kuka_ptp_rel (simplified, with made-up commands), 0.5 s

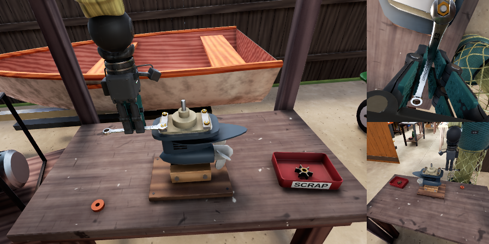R joints 141 -7 10 117 -2 -26 92, 637 -97 255, -3 0 -100, -98 -22 3, 13. Torso joints 703. Base. Camera 236 -330 553, 80 20 -56, 20 -98 -7

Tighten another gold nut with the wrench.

PTP_REL {A1 -0.21, A2 -0.82, A3 -0.55, A4 -0.85, A5 1.91, A6 -0.58, A7 2.38}
GRIP(0.0)
